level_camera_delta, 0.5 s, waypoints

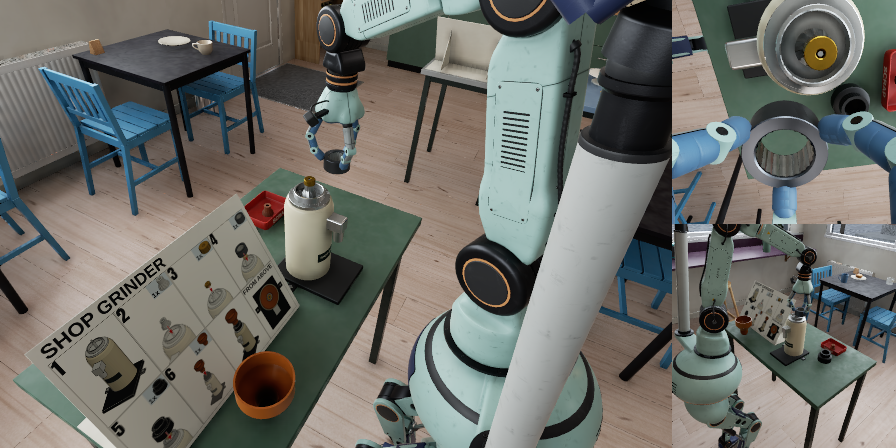R 28 428 737, 1 100 1, -39 0 92, 51, tips 0 -33 146, 30 17 146, -30 18 146. Base. Camera 742, 4 64 77, 100 -6 0

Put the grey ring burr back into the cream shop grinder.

R443501469499453500485t500515495i481488492m519488493 B500500500
